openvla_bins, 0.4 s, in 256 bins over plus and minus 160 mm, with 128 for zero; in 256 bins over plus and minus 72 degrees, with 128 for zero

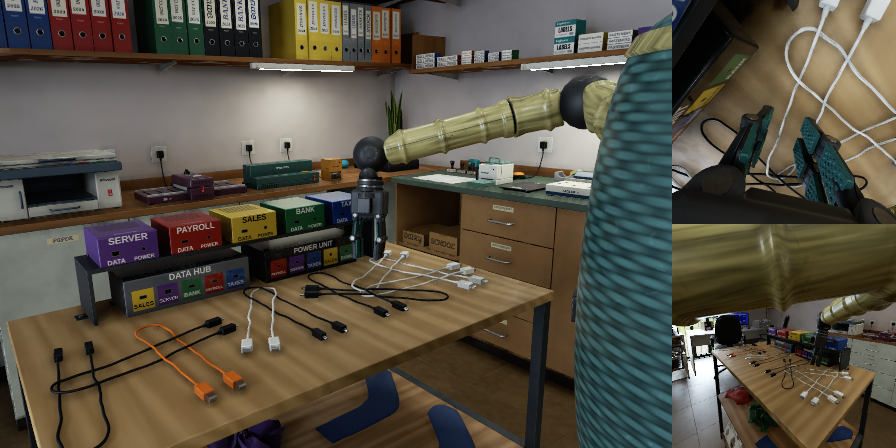R 78 65 1232, -2 100 9, 93 5 -36, 39. Base. Camera 398, -2 -97 -23

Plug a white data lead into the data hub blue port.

130 153 135 128 128 128 47 128 128 128
